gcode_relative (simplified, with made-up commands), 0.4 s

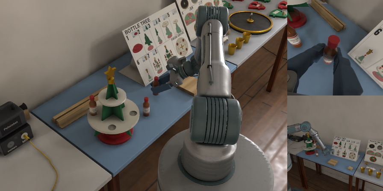R 495 -434 61, 71 41 -57, 50 -87 1, 28. Base. Camera -177 644 1074, 43 -63 -65, -83 -56 0

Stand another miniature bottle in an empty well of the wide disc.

G91 G1 X0.0 Y0.2 Z1.2 A0.0 B0.0 C0.0 S23.4
